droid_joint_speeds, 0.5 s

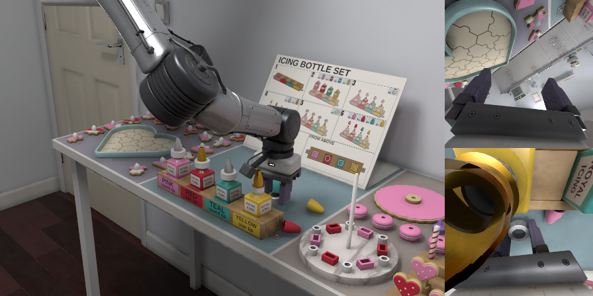R joints 38 35 -81 87 -133 68 -2, 425 -187 45, 1 0 -100, -86 50 -1, 35. L joints -21 45 -30 122 75 -80 34, 114 180 140, -50 -59 -64, 19 -79 59, 94. Torso joints 691. Base. Camera 363 -1196 570, -6 92 -38, 100 6 0

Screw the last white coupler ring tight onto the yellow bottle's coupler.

[0.38, 0.18, -0.34, 0.38, 0.20, 0.04, -1.62, 0.72, 0.00, 0.00, 0.00, 0.00, 0.00, 0.00, 0.00, 0.00, 0.000, 0.000, 0.000, 0.000]
